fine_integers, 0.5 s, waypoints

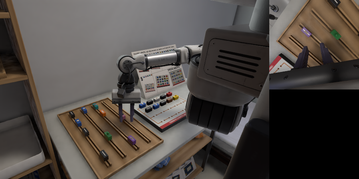R 555 21 105, -16 11 -98, 55 84 1, 32. Base. Camera 96 345 522, 70 -56 -45, -61 -79 2
55464,2062,10475,-8426,-28298,-921,3181,0,0,0

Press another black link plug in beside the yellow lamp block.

50582,15422,6941,92,-29404,-36,3181,-15,-21,-1
